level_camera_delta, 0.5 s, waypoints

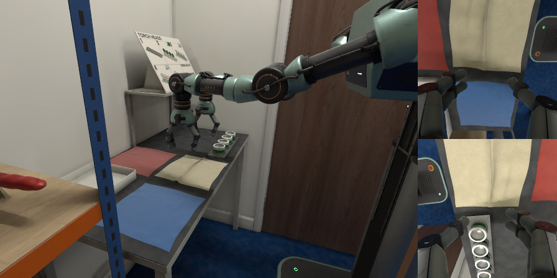R -9 323 977, 0 100 -1, -93 0 37, 62, tips 0 -40 145, 12 39 147, -12 39 147. L -89 321 795, 0 100 0, 93 0 -37, 70, tips 0 44 145, 12 -43 147, -12 -43 147. Base. Camera 1216, 1 34 94, 100 -3 0

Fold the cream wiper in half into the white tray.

R501604500501500500501t500500500i500499500m500500500 L500604499500500500500t500500500i500500500m500500500 B500500500
